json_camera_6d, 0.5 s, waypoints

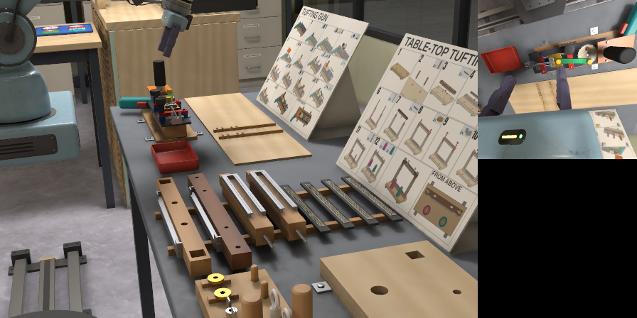R -185 -273 1559, -36 91 21, -26 -31 91, 72. Base. Camera 1218, -4 -94 -33
{"arm": {"position": [-0.185, -0.273, 1.559], "rotation": [-0.896, -0.273, -0.350, -0.260, -0.315, 0.913], "gripper": 0.072}, "base": [0.000, 0.000, 0.000]}

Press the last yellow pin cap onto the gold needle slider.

{"done": true}
